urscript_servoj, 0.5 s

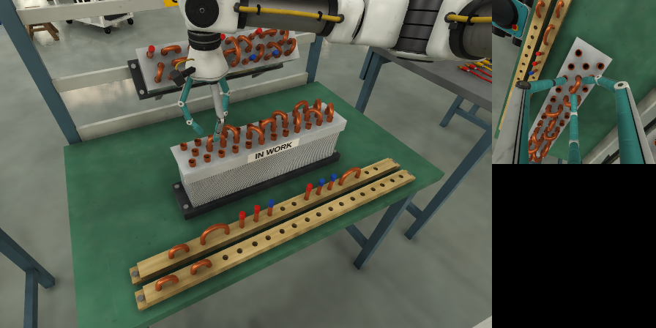R joints 71 26 -77 98 73 -96 71, 584 -45 208, 0 0 -100, 100 -2 0, 37, tips 0 -25 200, 22 13 200, -21 12 200. Torso joints 443. Base. Camera 85 134 620, 62 -34 -70, -46 -89 2
servoj([1.2441, 0.4503, -1.3525, 1.7145, 1.2769, -1.6757, 1.2377])
rq_move(201)
set_thumb([0.000, -0.025, 0.200])
set_index([0.022, 0.013, 0.200])
set_middle([-0.021, 0.012, 0.200])
set_torso([0.443])
set_base([0.000, 0.000, 0.0000])

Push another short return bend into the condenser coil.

servoj([1.1814, 0.3792, -1.4185, 1.9614, 1.2253, -1.7069, 1.5520])
rq_move(200)
set_middle([-0.022, 0.012, 0.200])
